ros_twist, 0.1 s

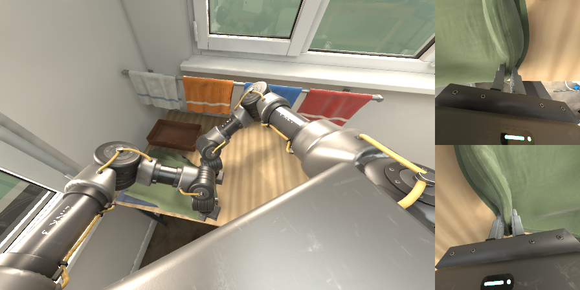R 394 -126 17, 2 2 -100, 60 80 3, 16. L 274 -55 17, 0 0 -100, -75 -66 0, 13. Base. Head -25 53. Camera 116 -32 725, 55 -26 -79, -42 -91 0

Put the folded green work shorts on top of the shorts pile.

right_twist: {linear: {x: 0.008, y: 0.011, z: 0.003}, angular: {x: 0.00, y: 0.00, z: 0.00}}
right_gripper: {position: 0.008}
left_twist: {linear: {x: 0.007, y: 0.007, z: -0.003}, angular: {x: 0.00, y: 0.00, z: 0.00}}
left_gripper: {position: 0.007}
cmd_vel: {linear: {x: 0.000, y: 0.000}, angular: {z: 0.00}}
head: {pan: 0.00, tilt: 0.00}
